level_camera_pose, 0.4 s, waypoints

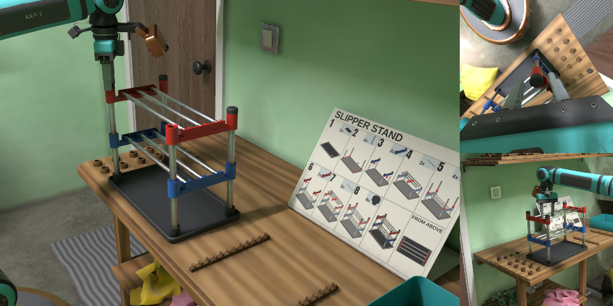R -318 354 1219, -1 100 0, -10 0 99, 48. Base. Camera 671, 1 41 91, 100 -2 0
R421589555499600500490500599048 B500500500

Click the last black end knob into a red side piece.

R423581560500600500489500599048
